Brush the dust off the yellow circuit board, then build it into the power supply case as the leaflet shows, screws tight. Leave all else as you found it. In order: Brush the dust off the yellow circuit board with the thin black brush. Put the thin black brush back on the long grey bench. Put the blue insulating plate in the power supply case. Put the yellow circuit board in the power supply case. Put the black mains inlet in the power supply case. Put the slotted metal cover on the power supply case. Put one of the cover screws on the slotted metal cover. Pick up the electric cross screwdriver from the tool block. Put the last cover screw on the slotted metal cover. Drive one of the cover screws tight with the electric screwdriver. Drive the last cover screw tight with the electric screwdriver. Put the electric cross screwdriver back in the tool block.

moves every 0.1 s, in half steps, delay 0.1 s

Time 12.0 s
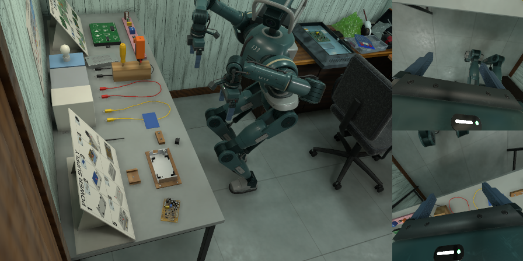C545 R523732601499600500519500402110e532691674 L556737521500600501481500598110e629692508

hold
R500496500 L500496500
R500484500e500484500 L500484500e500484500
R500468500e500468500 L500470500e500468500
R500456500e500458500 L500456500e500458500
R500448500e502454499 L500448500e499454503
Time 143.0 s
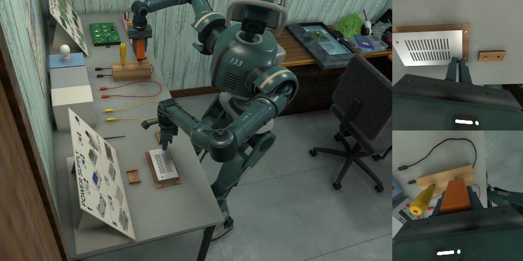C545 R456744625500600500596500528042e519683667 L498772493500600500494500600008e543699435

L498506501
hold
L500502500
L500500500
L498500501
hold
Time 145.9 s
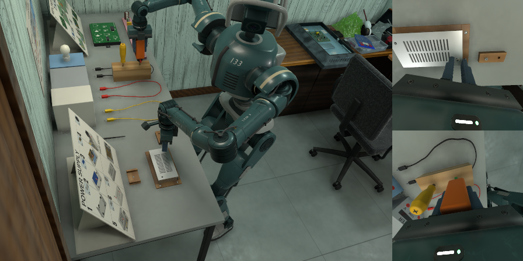C545 R456744625500600500596500528042e519683667 L498772494499600500494500600018e543699435

L486490559
L483510573500500500504
L486520569
L489516555499500498504
L491510534
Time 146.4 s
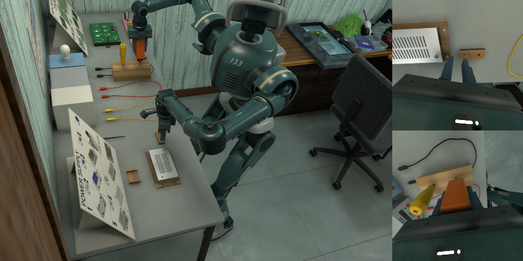C545 R456744625500600499596500528042e519683667 L495771508499600500495500600022e534701444

L497504514500500500505
hold
L500500500
hold
hold
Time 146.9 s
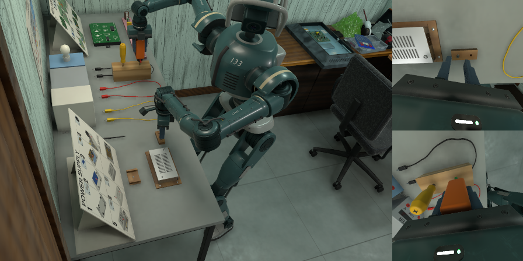C545 R456744625500600500596500528042e519683667 L494772513500600500494500600031e531702448

hold
L500516500500500500487e498502504
L500534500500500500486
L498536501
L500528500
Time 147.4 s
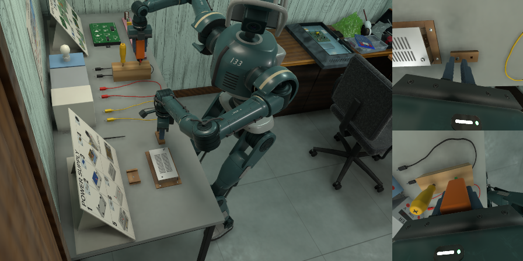C545 R456744625500600500596500528042e519683667 L494776513500600500494500600017e531703449

L500516500
hold
hold
L500500500500500500484
hold
hold
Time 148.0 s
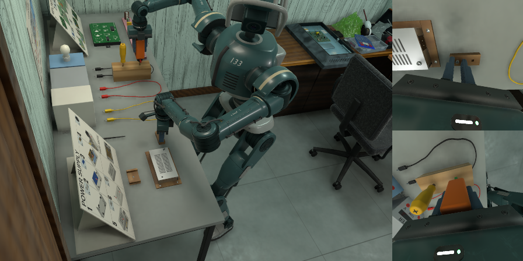C545 R456744625500600500596500528042e519683667 L494779513500600500495500600016e531705449

hold
hold
hold
L500480500
L501460497
L502444477
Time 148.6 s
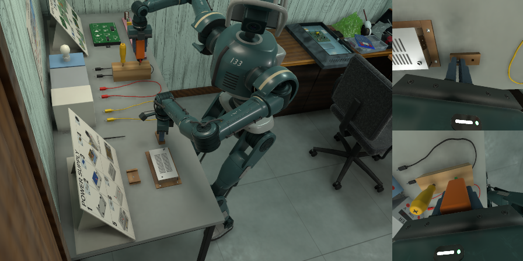C545 R456744625500600500596500528042e519683667 L494778513500600500495500600008e531705449

L504444452
L505462425
L509486408e551476440
L510498398
L508500396
